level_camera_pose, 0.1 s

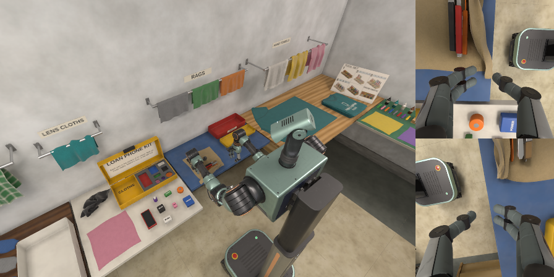R 163 1210 1056, -10 99 -5, -47 0 88, 30, tips 0 -24 146, 12 23 146, -12 24 147. L -84 1211 920, 17 98 11, 58 -1 -82, 27, tips 0 22 144, 12 -22 146, -12 -22 146. Base. Camera 2072, -2 69 73, 100 3 0
R541803514490599495453500588030t500500500i500500500m500500500 L479803480517598511558499418027t500500500i500500500m500500500 B500500500

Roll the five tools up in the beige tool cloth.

R533804514490599494449500586030t500500499 L479804480517598511558499418029t500503502i500499501m500499501
